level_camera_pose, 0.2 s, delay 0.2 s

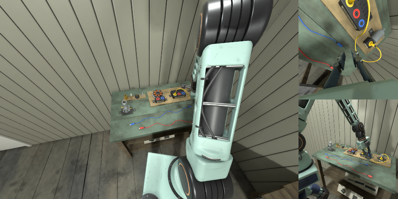R 345 588 485, 32 91 26, 22 -34 91, 25. Base. Camera 683, 0 77 64, 100 0 0
R586647371532591526522466591025 B500500500

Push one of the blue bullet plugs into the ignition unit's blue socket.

R577650367555580522485484598025
